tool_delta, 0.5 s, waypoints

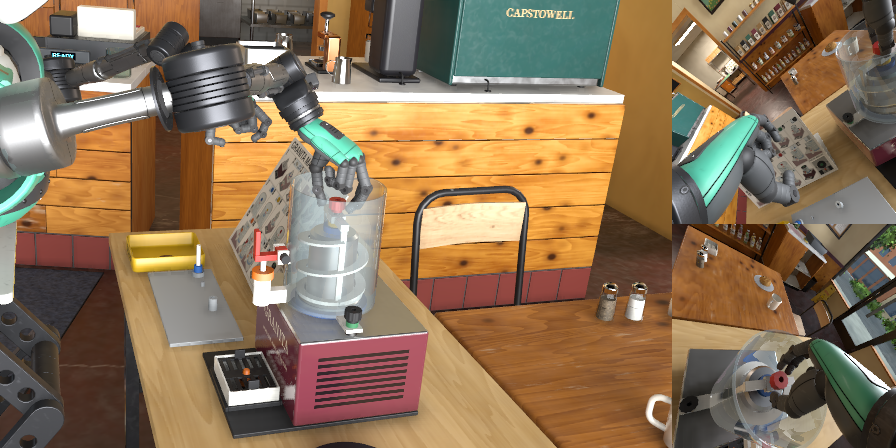R 39 447 1278, 0 100 -1, 96 -1 -29, 34, tips 15 22 124, 24 71 125, 6 72 125, -10 40 63, -21 40 57. L -144 430 1491, 13 99 3, -94 13 -31, 30, tips 16 -16 107, 16 -78 107, 6 -43 75, -10 -40 66, -21 -39 60. Base. Camera 790, 3 36 93, 100 -8 0

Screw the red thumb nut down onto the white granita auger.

R501498501500501376499t500500501i499500500m500500501r500501502l500500501 L500500500500500500501t500500500i500500500m500500499l500500500 B500500500
